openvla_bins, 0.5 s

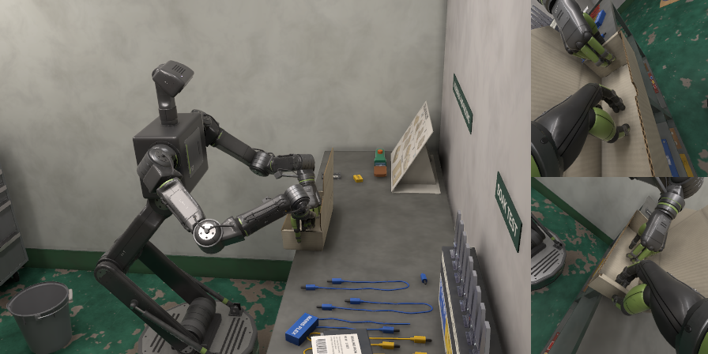R 116 208 1867, 5 93 35, 22 -35 91, 15, tips 15 37 123, 24 67 125, 6 67 124, -10 42 58, -22 42 52. L 160 167 2027, 14 89 43, -5 -42 90, 28, tips 15 -24 124, 23 -65 124, 7 -69 125, -10 -40 67, -22 -39 59. Base. Camera 992, -7 -91 -40

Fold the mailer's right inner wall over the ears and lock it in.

128 123 125 169 128 118 0 128 133 126 128 124 126 128 124 126 128 128 127 128 128 128 128 128 128 128 128 128 97 128 128 128 129 124 129 127 129 129 128 128 128 128 128 128 128 128 128
